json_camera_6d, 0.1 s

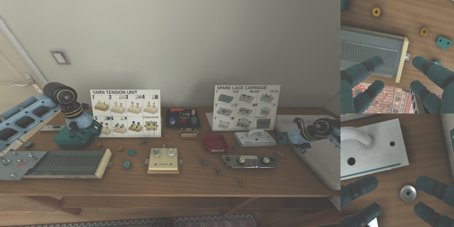R 604 153 610, 7 45 89, 98 12 -13, 40, tips 19 -28 113, 19 28 112, -19 28 112, -19 -28 112. L -359 104 514, 0 76 64, 99 -11 13, 36, tips 19 26 131, 19 -26 131, -19 -26 131, -19 26 131. Base. Head 0 40. Camera 595, 0 -76 -65
{"right": {"position": [0.604, 0.153, 0.610], "rotation": [0.167, -0.883, 0.439, 0.984, 0.120, -0.133], "gripper": 0.040, "thumb": [0.019, -0.028, 0.113], "index": [0.019, 0.028, 0.112], "middle": [-0.019, 0.028, 0.112], "ring": [-0.019, -0.028, 0.112]}, "left": {"position": [-0.359, 0.104, 0.514], "rotation": [-0.172, -0.635, 0.754, 0.985, -0.111, 0.131], "gripper": 0.036, "thumb": [0.019, 0.026, 0.131], "index": [0.019, -0.026, 0.131], "middle": [-0.019, -0.026, 0.131], "ring": [-0.019, 0.026, 0.131]}, "base": [0.000, 0.000, 0.000], "head": [0.000, 0.699]}

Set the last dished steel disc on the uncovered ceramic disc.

{"right": {"position": [0.609, 0.167, 0.622], "rotation": [0.165, -0.885, 0.435, 0.984, 0.115, -0.139], "gripper": 0.039, "thumb": [0.019, -0.028, 0.112], "index": [0.019, 0.028, 0.112], "middle": [-0.019, 0.027, 0.112], "ring": [-0.019, -0.028, 0.112]}, "left": {"position": [-0.359, 0.105, 0.514], "rotation": [-0.172, -0.634, 0.754, 0.985, -0.111, 0.131], "gripper": 0.036, "thumb": [0.019, 0.026, 0.131], "index": [0.019, -0.026, 0.131], "middle": [-0.019, -0.026, 0.131], "ring": [-0.019, 0.026, 0.132]}, "base": [0.000, 0.000, 0.000], "head": [-0.001, 0.699]}
